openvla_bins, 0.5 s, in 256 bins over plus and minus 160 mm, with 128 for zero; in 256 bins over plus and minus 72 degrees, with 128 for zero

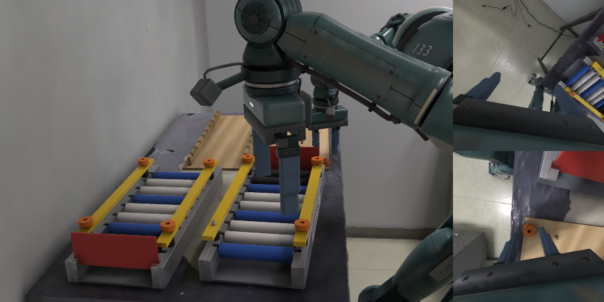R 274 0 1511, 7 94 35, -98 13 -16, 41. L 61 42 687, 7 94 34, -19 -33 93, 110. Base. Camera 590, -6 -94 -35

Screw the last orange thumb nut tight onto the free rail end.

127 144 135 128 128 129 96 128 128 128 128 128 128 255 128 128 128
